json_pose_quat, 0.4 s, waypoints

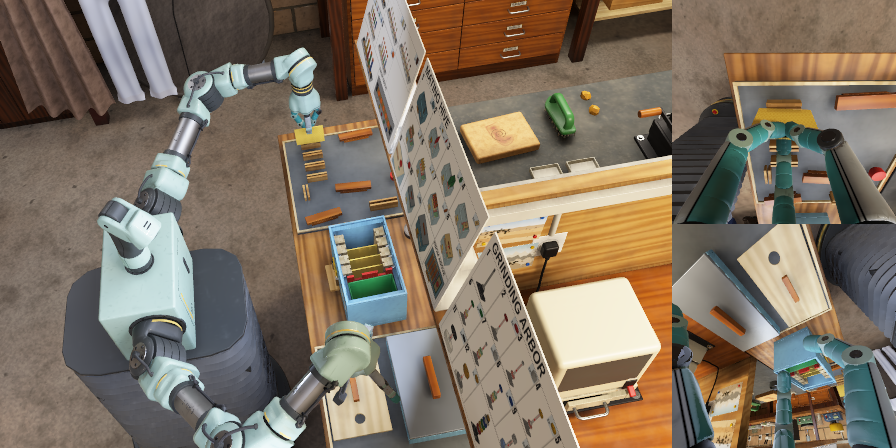R 484 -320 230, 13 34 -93, -50 84 23, 101, tips 0 -109 130, 29 16 146, -29 17 147. L 475 508 98, 1 0 -100, 87 50 1, 0, tips 0 7 146, 5 -2 145, -8 -5 146. Base. Camera 414 -936 1527, 5 60 -80, 98 -16 -7
{"right": {"position": [0.484, -0.320, 0.230], "rotation": [0.109, -0.243, 0.952, 0.150], "gripper": 0.101, "thumb": [0.000, -0.109, 0.130], "index": [0.029, 0.016, 0.146], "middle": [-0.029, 0.017, 0.147]}, "left": {"position": [0.475, 0.508, 0.098], "rotation": [0.002, 0.501, 0.866, 0.003], "gripper": 0.000, "thumb": [0.000, 0.007, 0.146], "index": [0.005, -0.002, 0.145], "middle": [-0.008, -0.005, 0.146]}, "base": [0.000, 0.000, 0.000]}

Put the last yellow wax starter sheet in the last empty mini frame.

{"right": {"rotation": [0.106, -0.244, 0.952, 0.151], "thumb": [0.000, -0.110, 0.131], "index": [0.029, 0.017, 0.146], "middle": [-0.028, 0.016, 0.147]}, "left": {"position": [0.486, 0.427, 0.146], "rotation": [-0.001, 0.501, 0.865, 0.000], "gripper": 0.013, "thumb": [0.000, -0.010, 0.135], "index": [-0.015, 0.009, 0.130], "middle": [0.014, 0.008, 0.130]}}
